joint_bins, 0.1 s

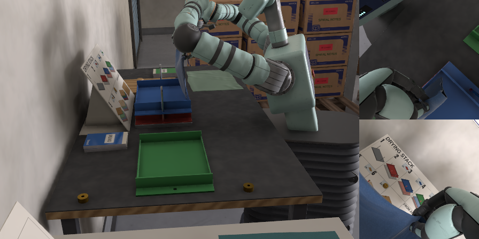R joints 115 74 -64 125 92 -81 89, 522 -87 1083, 31 13 -94, 87 36 34, 0, tips 12 39 102, 19 46 105, 4 48 104. L joints 126 50 -64 104 162 -133 -22, 453 74 1082, 65 27 -71, 66 27 70, 0, tips 14 -39 102, 19 -49 105, 4 -46 104. Torso joints 138. Base. Camera 44 1509 1444, 27 -88 -39, -96 -28 -3

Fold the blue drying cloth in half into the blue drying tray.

127 121 127 117 125 130 122 0 128 128 128 128 128 128 128 128 128 127 130 124 121 124 129 117 0 128 128 128 128 128 128 128 128 128 128 128 128 128
